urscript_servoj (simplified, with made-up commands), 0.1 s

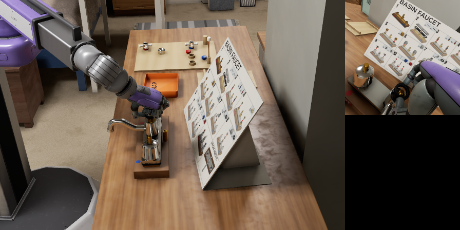R joints 44 85 173 39 -75 -64, 618 -369 116, -2 18 -98, 96 28 3, 12, tips 17 25 104, 17 71 106, 7 34 78, -8 29 70, -17 31 62. Torso joints 708. Camera 832 -1480 824, -11 84 -53, 99 11 -4
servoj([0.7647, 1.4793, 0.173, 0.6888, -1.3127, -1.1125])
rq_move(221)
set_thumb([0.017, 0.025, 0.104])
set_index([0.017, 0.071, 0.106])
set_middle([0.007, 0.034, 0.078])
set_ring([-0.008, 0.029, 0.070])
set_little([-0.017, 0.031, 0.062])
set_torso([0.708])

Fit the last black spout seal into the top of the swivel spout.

servoj([0.7686, 1.4681, 0.173, 0.7036, -1.3060, -1.1250])
rq_move(255)
set_thumb([0.017, 0.028, 0.104])
set_index([0.017, 0.067, 0.104])
set_middle([0.007, 0.034, 0.077])
set_ring([-0.008, 0.029, 0.069])
set_little([-0.016, 0.032, 0.064])
